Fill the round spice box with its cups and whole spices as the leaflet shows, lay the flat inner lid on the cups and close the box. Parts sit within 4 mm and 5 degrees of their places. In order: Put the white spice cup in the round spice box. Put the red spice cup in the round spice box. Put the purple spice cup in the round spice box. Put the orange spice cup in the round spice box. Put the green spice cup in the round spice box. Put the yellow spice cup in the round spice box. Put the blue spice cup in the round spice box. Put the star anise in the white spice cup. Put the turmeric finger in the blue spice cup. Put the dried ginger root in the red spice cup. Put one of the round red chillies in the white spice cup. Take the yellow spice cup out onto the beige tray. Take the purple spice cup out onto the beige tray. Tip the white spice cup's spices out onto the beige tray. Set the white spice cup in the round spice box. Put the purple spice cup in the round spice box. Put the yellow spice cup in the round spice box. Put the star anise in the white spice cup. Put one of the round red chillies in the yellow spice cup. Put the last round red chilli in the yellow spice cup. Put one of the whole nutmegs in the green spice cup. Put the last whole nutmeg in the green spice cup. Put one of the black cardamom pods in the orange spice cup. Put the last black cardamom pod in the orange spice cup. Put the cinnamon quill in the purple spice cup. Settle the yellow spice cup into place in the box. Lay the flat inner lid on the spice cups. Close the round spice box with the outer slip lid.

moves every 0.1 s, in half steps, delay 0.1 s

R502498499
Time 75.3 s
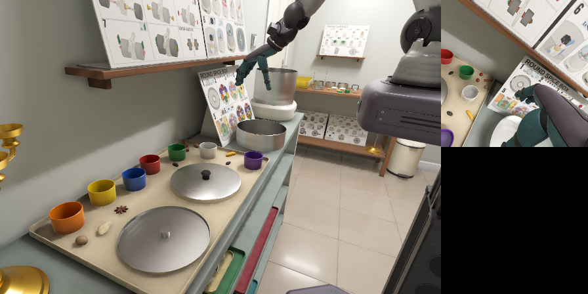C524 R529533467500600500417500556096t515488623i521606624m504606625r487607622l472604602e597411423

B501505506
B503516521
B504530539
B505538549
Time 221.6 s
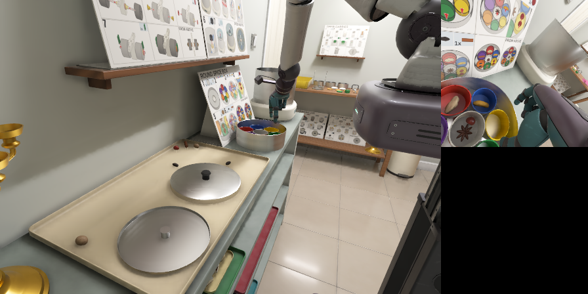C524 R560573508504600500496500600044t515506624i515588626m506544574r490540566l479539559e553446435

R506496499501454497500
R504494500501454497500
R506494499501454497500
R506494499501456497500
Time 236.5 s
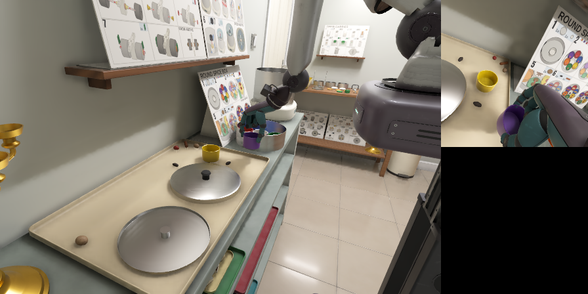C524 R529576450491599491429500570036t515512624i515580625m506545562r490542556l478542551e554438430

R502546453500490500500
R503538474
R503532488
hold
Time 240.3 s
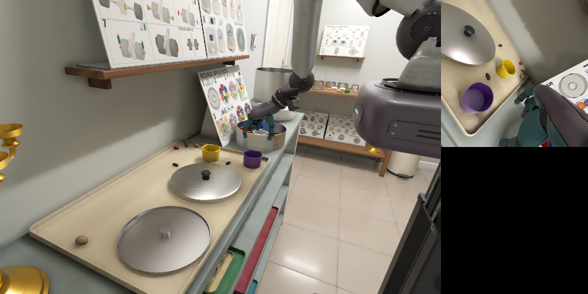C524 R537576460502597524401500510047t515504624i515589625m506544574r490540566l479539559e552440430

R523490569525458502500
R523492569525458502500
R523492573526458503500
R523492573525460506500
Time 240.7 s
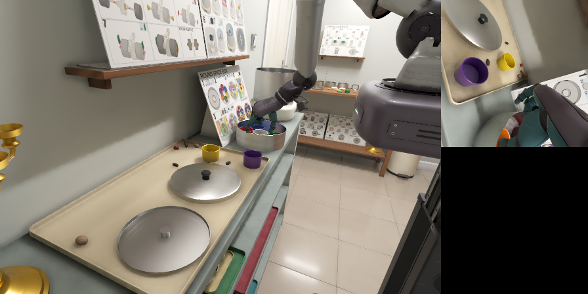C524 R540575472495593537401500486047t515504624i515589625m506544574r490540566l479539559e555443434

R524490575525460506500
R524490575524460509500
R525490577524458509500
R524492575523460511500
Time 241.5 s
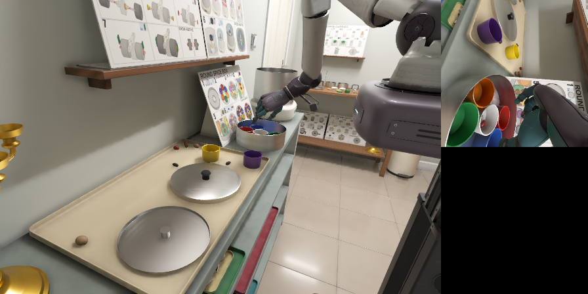C524 R546572496468580551416500446047t515504624i515589625m506544574r490540566l479539559e563453446

hold
R502498499
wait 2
R501518497t500498500i500502500
R499538498500498500500
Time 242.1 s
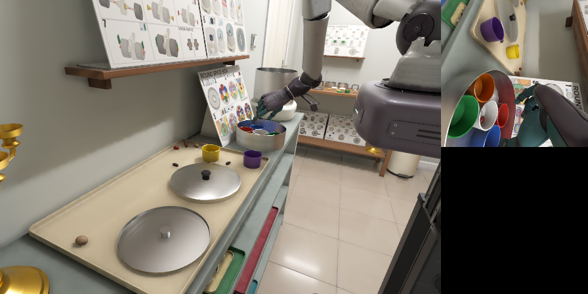C524 R546572497466579551417500444047t515504624i515589625m506544574r490540566l479539559e564454448

R499554498
R499558498
R501554497
R501546497
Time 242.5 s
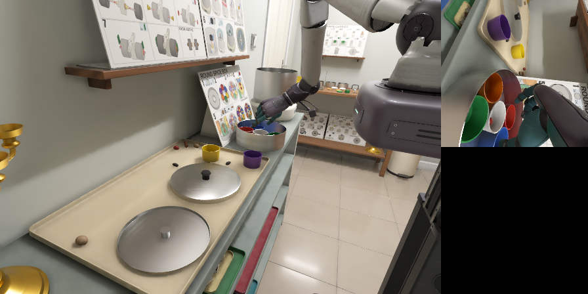C524 R546579497465579551417500444050t515503624i515591625m506544574r490540566l479539559e564460450

R501538497
R501530497
R501520497
hold
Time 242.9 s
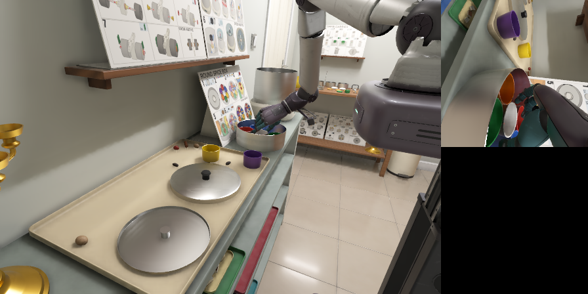C524 R546586497465579551417500444050t515503624i515591625m506544574r490540566l479539559e564466453

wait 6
R501498497
hold
hold
R501498497t500513500i500489500
hold
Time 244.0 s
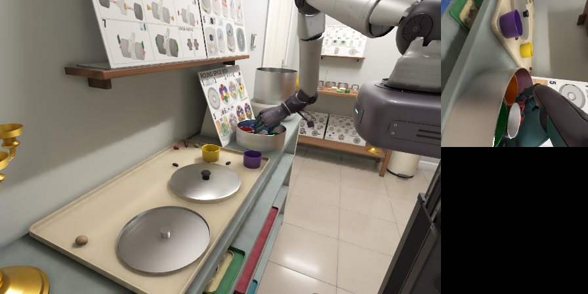C524 R546588497465579551417500444050t515503624i515591625m506544574r490540566l479539559e565467453

Rt500512500i500489500
Rt500501500i500499500
R501498497t500505500i501494500m500500498r500500498l500501499
Rt501511499i502488499m500500497r500500497l501500497
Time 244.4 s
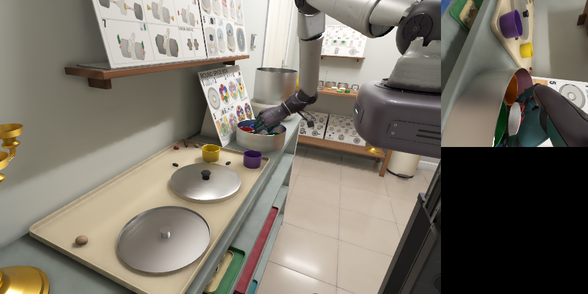C524 R546588497465579551417500444038t515511624i514584626m506544574r490540566l479539559e565467453

R501492497t501513499i502487499m500500497
R501480497t501515499i501485499m500500497r500500497l501500497
R501462497t501516499m500500497r500500497l500500497
R501444497m500500497
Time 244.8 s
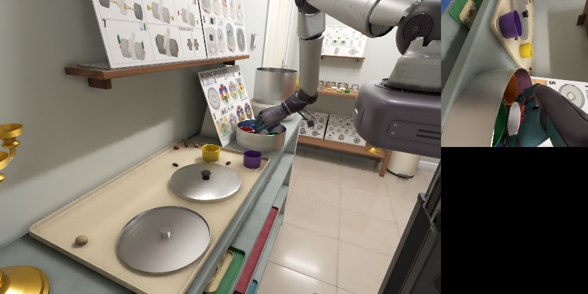C524 R546587497465579551417500444037t515511624i516583625m506544570r490540563l479539556e564467453

R497428495500502500500m500500497r500500497l500500498
R493420490499502498500i501484498m500500497l500501498
R475424470496508495500m500500497r500501497
R449438442489514490500
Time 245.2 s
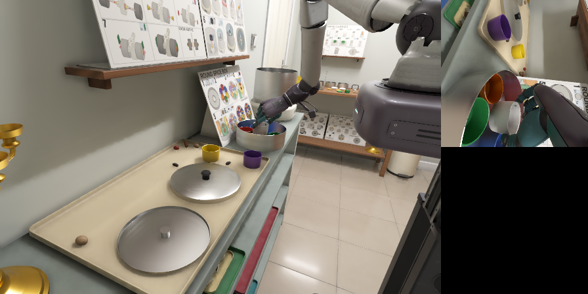C524 R546577496466579551417500444037t515512625i515583625m506544567r491540559l479539553e564458449

R423456415483522486500i501485499m500501497l500501499
R409468399480526485500r499501498l500501499
R404478392477528484500
R404484392475528485500
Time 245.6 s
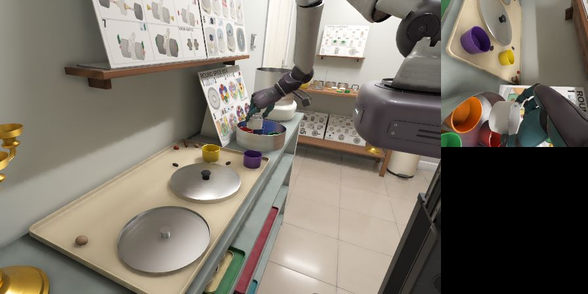C524 R535569485476585547412501453037t515511625i515583625m506545563r490541557l479541552e556445438

R404488392475528485500r500502499l500501499
R404492392476526487500
R404498392476526487500
R402502393475528489500
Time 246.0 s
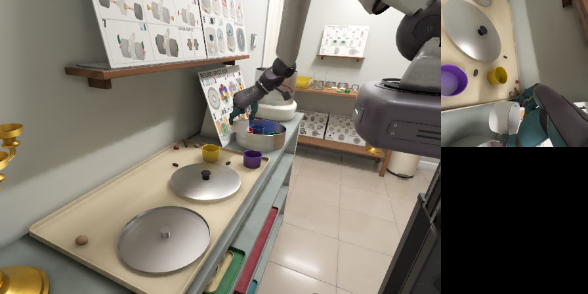C524 R520567468490592538406504467037t515511625i515583625m506545563r490543556l478542551e548437424

R402506393475528489500
R403510395476528491500
R404512397474526492500
R404516397475526494500
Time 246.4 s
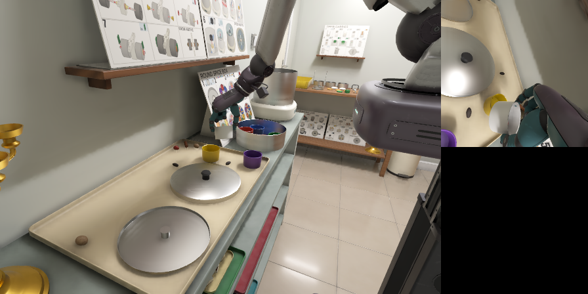C524 R504568450501597525402506482037t515511625i515583625m506545563r490543556l478542551e543435414

R403518400475526494500
R403520400476528496500
R403520400474528497500e469526486
R405518399475528498500e471532496
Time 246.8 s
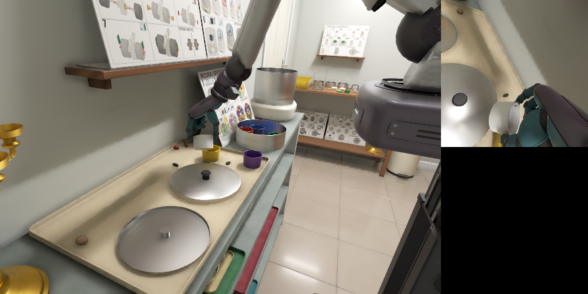C524 R488571433508599511400508496037t515511625i515583625m506545563r490543556l478542551e538437410

R405518399473528499500e475536507
R405516401473528499500
R405516401473530499500
R404514403472530502500
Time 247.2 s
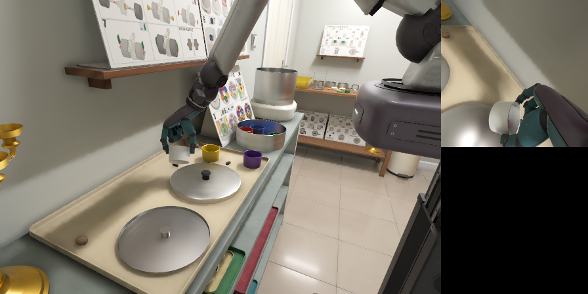C524 R472575416510599494401510510037t515511625i515583625m506545563r490543556l478542551e534442410

R405512401473530504500
R405512399473530504500
R406510398473530504500
R407512400472530506500
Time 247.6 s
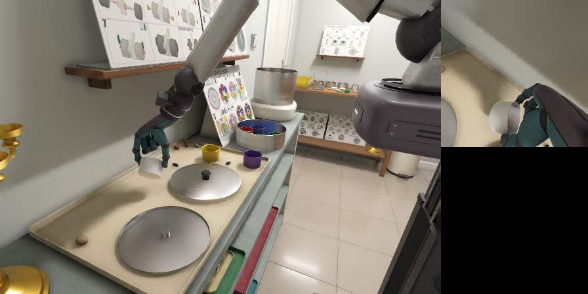C524 R455577399506597478404512525037t515511625i515583625m506545563r490543556l478542551e529451411

R417512411471528509500
R432514430467526511500
R456518458466520513500
R481522487461514516500
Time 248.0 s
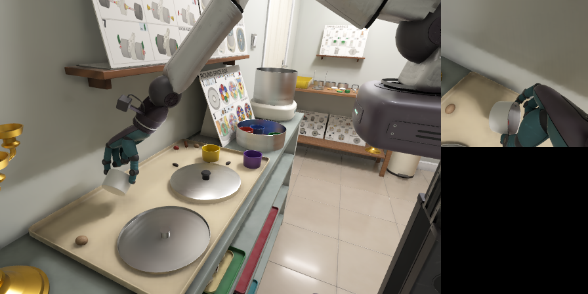C524 R440580383498592462409514538037t515511625i515583625m506545563r490543556l478542551e522459404

R499526507460510519500
R508526516456508520500e538592624
R510526517456506520500
R512524516456506520500
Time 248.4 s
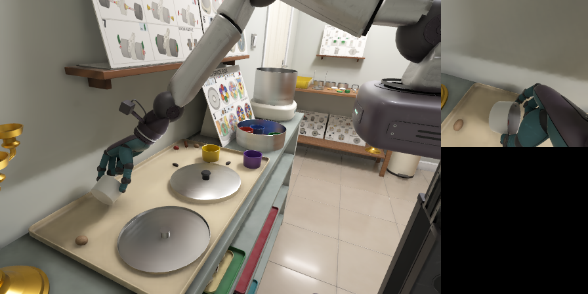C524 R437583382487581443410515542037t515511625i515583625m506545563r490543556l478542551e523470416

R509516520456508520500
R507508521459508521500
R506504523461508520500e549584548
R509504515461506520500e513542509
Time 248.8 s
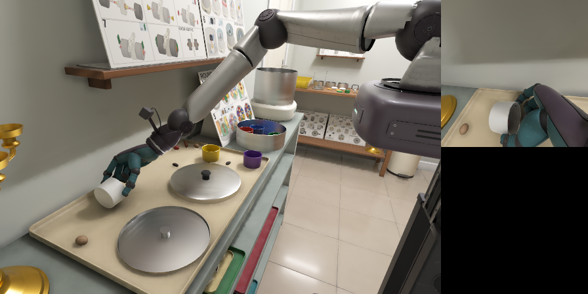C524 R438587384477564427410515542037t515511625i515583625m506545563r490543556l478542551e537494439

R511508510462504518500e507532501
R510506508468504512500e504534500
R509502509478504510500e508530503
R507500506487502506500
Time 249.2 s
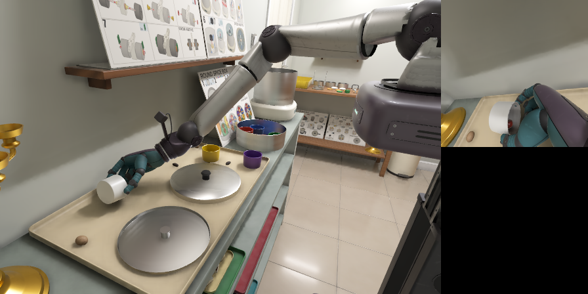C524 R439587386468545416410514542037t515511625i515583625m506545563r490543556l478542551e540501440

hold
hold
hold
hold
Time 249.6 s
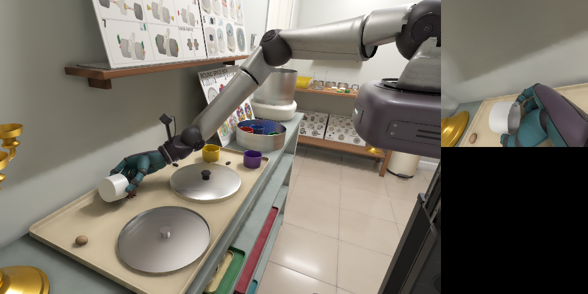C524 R439587386467539414410514541037t515511625i515583625m506545563r490543556l478542551e541503441

hold
R500496496507500497500
R499492494515498493500
R495486489525496488500
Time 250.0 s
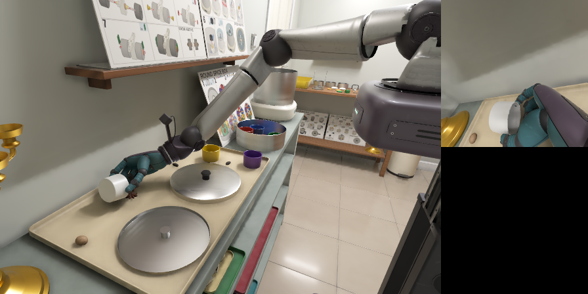C524 R439587386467540414410514542037t515511625i515583625m506545563r490543556l478542551e541503441

R494482487535494486500
R493480485539494484500e484448490
R497480484540494481500
R498478481542492481500
